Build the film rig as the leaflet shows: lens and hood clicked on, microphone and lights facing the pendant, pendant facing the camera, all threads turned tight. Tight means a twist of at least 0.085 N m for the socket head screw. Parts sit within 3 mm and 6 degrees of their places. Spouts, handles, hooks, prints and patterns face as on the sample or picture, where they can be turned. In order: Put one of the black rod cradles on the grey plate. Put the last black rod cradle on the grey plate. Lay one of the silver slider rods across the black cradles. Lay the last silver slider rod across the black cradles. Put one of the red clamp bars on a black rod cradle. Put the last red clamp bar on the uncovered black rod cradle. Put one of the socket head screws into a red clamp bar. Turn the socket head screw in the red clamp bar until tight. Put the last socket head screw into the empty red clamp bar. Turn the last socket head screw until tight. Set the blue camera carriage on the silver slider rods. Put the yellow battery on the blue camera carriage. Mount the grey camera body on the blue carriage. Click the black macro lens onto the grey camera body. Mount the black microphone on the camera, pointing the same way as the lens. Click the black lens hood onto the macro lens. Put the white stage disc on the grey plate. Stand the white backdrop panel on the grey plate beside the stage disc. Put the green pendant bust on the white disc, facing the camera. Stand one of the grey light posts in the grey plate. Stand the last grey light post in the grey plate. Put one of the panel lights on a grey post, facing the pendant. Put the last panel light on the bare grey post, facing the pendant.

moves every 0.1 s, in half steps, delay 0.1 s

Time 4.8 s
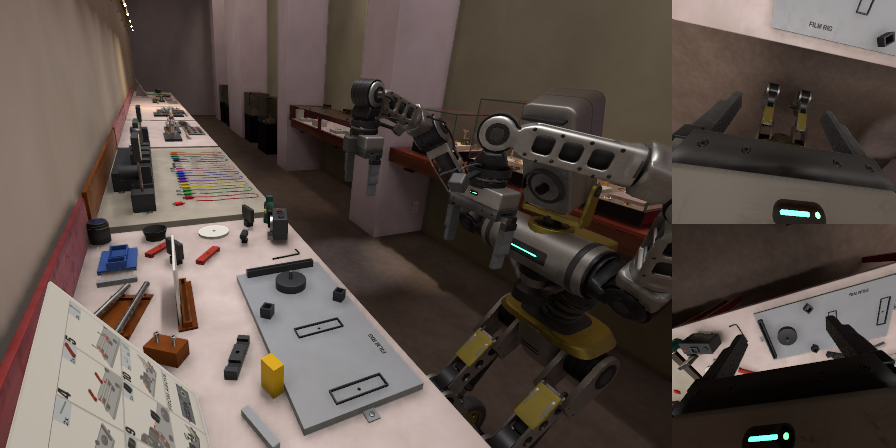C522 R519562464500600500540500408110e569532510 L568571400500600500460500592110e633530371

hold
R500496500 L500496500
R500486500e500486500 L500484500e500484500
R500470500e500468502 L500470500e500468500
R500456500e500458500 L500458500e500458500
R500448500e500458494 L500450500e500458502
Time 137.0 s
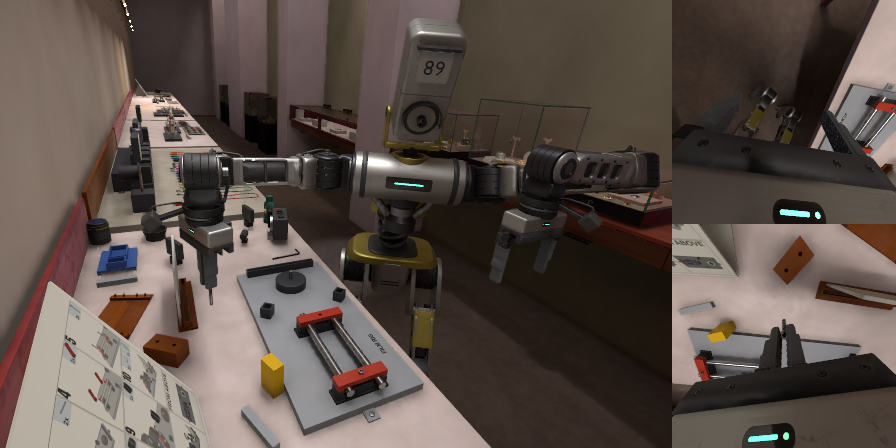C522 R452594399499600499420500560009e430559464 L594583402500600500409500459110e658536434

R621494535502434498500
R623500536502434498500e515496470
R623508534502434498500e521496461
R617520533500436500500e525500457
R607530531500442498500
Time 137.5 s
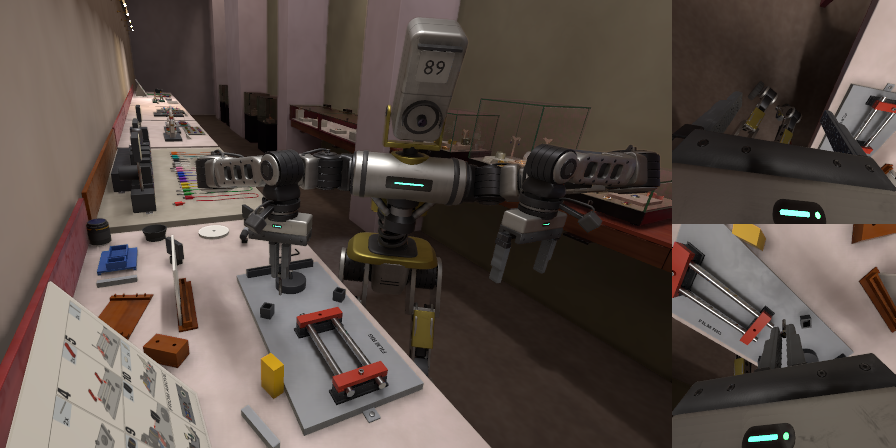C522 R485595408499600500400499503009e434558456 L594583402500600500409500459110e658536434

R579540524502458498500
R550546513502474498500
R524540507500488498500
R508528502
R500516500500500500500
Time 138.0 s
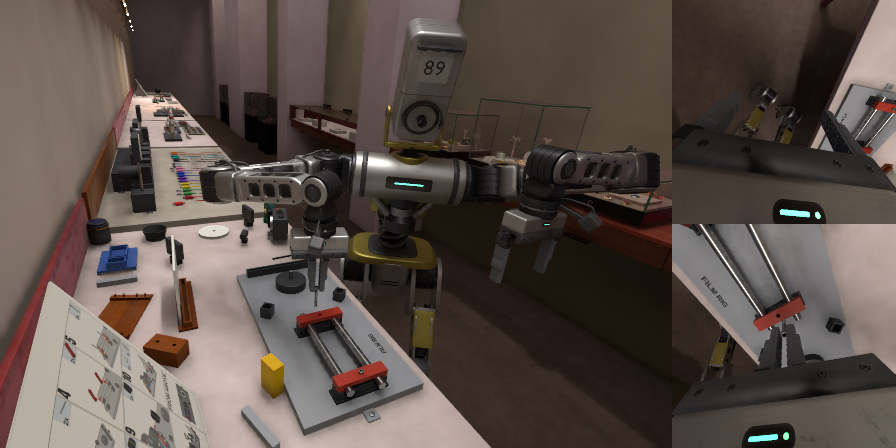C522 R497605412500600500402500481009e438562451 L594583402500600500409500459110e658536434

hold
hold
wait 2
R504502500496500500500
R510502500494500500500
R512504500494500500500
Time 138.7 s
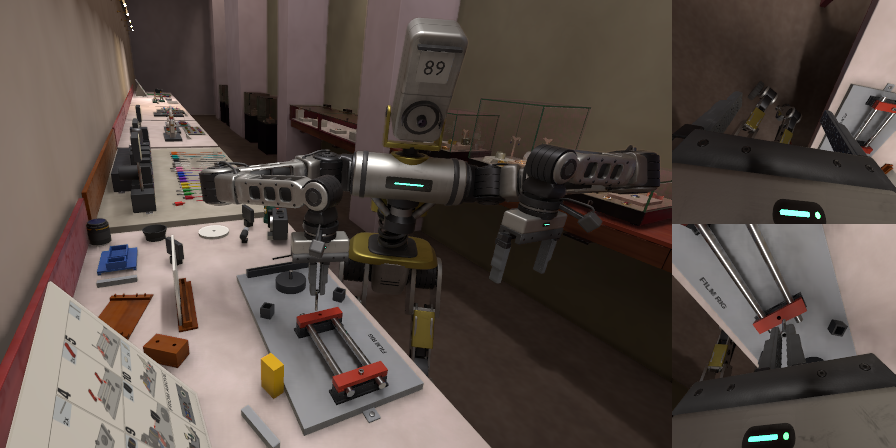C522 R498606411500600498402500481009e438562451 L594583402500600500409500459110e658536434

R512504500494500500500
R506508500
R502510500498500500500
R500512500
R500510500
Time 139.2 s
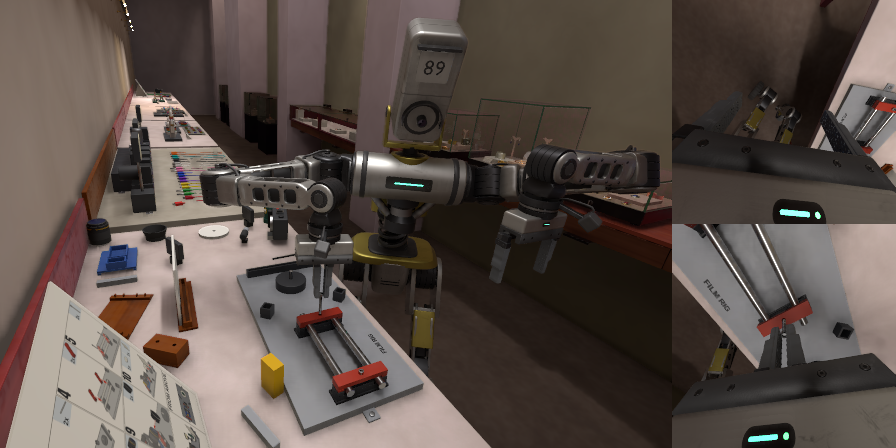C522 R499608412500600495402499481009e438563450 L594583402500600500409500459110e658536434

R500506500
hold
hold
R500506502
R500510502
R500512500
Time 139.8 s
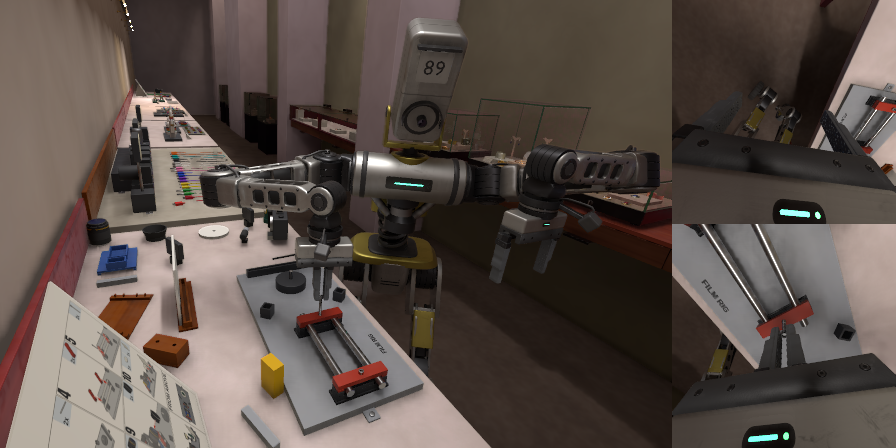C522 R499610412500600495402499481009e438564451 L594583402500600500409500459110e658536434

R500512500
R500514500
R500512500
R500508500
hold
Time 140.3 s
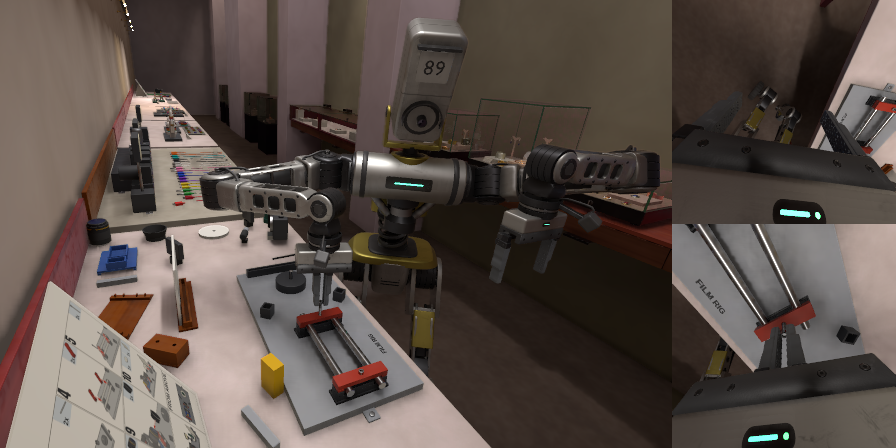C522 R499613412500600495402499481009e438566451 L594583402500600500409500459110e658536434

hold
hold
R500506500
R500514500
R500518500
R500518500
